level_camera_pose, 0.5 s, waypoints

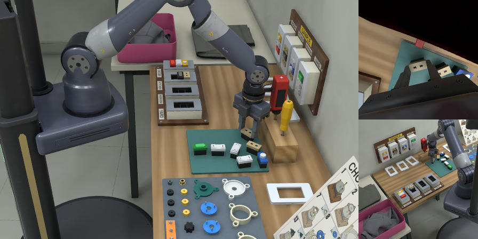R 238 897 1212, -1 100 0, 68 1 -74, 43. Base. Camera 943, 1 58 82, 100 -2 0
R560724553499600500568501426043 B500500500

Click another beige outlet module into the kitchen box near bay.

R544706574499600500554500416033 B500499500
